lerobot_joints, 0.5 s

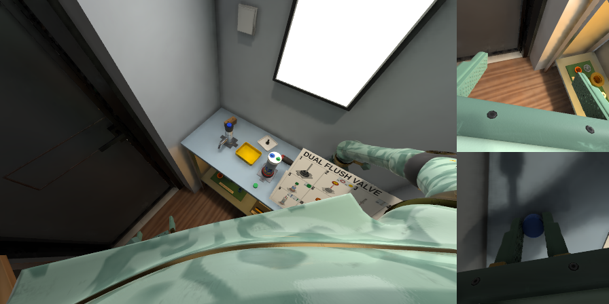R joints 31 57 -74 48 91 -55 -51, 292 -606 31, -10 -18 -98, -88 47 0, 26. L joints -43 19 -24 113 -50 -49 -83, 211 242 102, 76 20 -61, 25 -97 -1, 110. Torso joints 575. Base. Camera 84 -15 749, 53 -11 -84, -21 -98 0
{"right_j1.pos": 30.9, "right_j2.pos": 57.2, "right_j3.pos": -74.1, "right_j4.pos": 47.9, "right_j5.pos": 91.2, "right_j6.pos": -54.7, "right_j7.pos": -51.4, "right_grip.pos": 23, "left_j1.pos": -42.7, "left_j2.pos": 19.4, "left_j3.pos": -24.0, "left_j4.pos": 112.9, "left_j5.pos": -49.9, "left_j6.pos": -49.0, "left_j7.pos": -83.4, "left_grip.pos": 100, "t1.pos": 575.3, "forward.pos": 0.0, "left.pos": 0.0, "turn_left.pos": 0.0}

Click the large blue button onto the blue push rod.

{"right_j1.pos": 34.5, "right_j2.pos": 76.8, "right_j3.pos": -73.8, "right_j4.pos": 84.4, "right_j5.pos": 84.1, "right_j6.pos": -64.4, "right_j7.pos": -46.0, "right_grip.pos": 15, "left_j1.pos": -42.7, "left_j2.pos": 19.4, "left_j3.pos": -24.0, "left_j4.pos": 112.9, "left_j5.pos": -49.9, "left_j6.pos": -49.0, "left_j7.pos": -83.4, "left_grip.pos": 100, "t1.pos": 575.4, "forward.pos": -0.1, "left.pos": -0.2, "turn_left.pos": 0.0}
